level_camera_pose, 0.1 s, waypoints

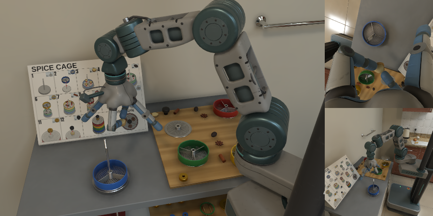R -133 557 727, 0 100 0, 21 0 98, 20, tips 0 -18 127, 119 0 143, 0 20 127, -119 0 143. Base. Camera 744, -1 56 83, 100 1 0
R467639432500600500521500598020t500500500i500500500m500500500r500500500 B500500500

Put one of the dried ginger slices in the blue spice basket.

R453638421500600500506500600017t500501499m500499499r500500499
